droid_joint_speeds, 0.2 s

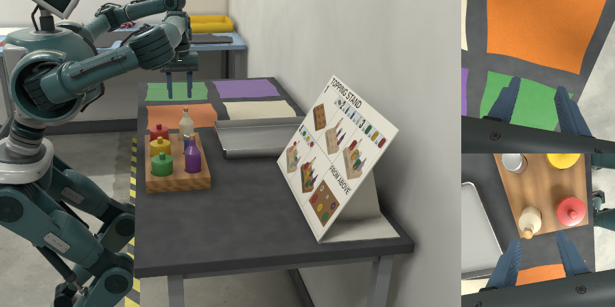R joints 115 26 -96 106 -67 89 -11, 389 -55 984, 0 0 -100, -100 0 0, 45. L joints 112 71 -93 105 102 -105 -54, 407 359 986, -1 0 -100, -100 0 1, 45. Torso joints 294. Base. Camera 299 -1512 1448, 15 90 -41, 99 -16 1

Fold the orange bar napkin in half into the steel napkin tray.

[0.01, 0.01, 0.01, 0.00, 0.01, 0.01, -0.01, 0.59, 0.22, -0.12, -0.25, 0.11, 0.12, 0.10, 0.21, 0.59, -0.004, 0.004, 0.065, 0.00]
